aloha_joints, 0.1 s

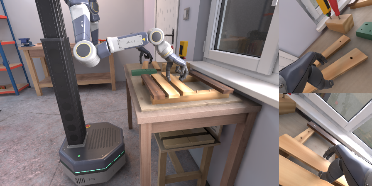R joints 69 34 -65 85 34 -62 -3, 534 -352 841, 1 3 -100, 100 -1 1, 46, tips 14 15 124, 23 76 125, 6 76 126, -10 43 56, -22 42 51. L joints 53 11 -47 95 20 -68 -19, 491 240 814, 0 0 -100, -98 22 0, 60, tips 15 -9 125, 24 -84 125, 6 -84 126, -10 -40 66, -22 -39 60. Torso joints 612. Base. Camera 250 -1036 1065, 13 91 -39, 99 -15 -2
[0.932, 0.198, -0.814, 1.662, 0.349, -1.184, -0.331, 0.63, 0.015, -0.009, 0.125, 0.024, -0.084, 0.125, 0.006, -0.084, 0.126, -0.010, -0.040, 0.066, -0.022, -0.039, 0.060, 1.201, 0.597, -1.127, 1.482, 0.601, -1.078, -0.047, 0.48, 0.014, 0.015, 0.124, 0.023, 0.076, 0.125, 0.006, 0.076, 0.126, -0.010, 0.043, 0.056, -0.022, 0.042, 0.051, 0.612, 0.000, 0.000, 0.000]

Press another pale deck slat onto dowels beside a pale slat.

[0.932, 0.198, -0.815, 1.661, 0.349, -1.183, -0.330, 0.63, 0.015, -0.009, 0.125, 0.024, -0.084, 0.125, 0.006, -0.084, 0.126, -0.010, -0.040, 0.066, -0.021, -0.039, 0.060, 1.197, 0.612, -1.115, 1.510, 0.607, -1.112, -0.033, 0.49, 0.014, 0.016, 0.124, 0.023, 0.077, 0.125, 0.006, 0.077, 0.126, -0.010, 0.042, 0.058, -0.022, 0.041, 0.052, 0.612, 0.000, 0.000, 0.000]
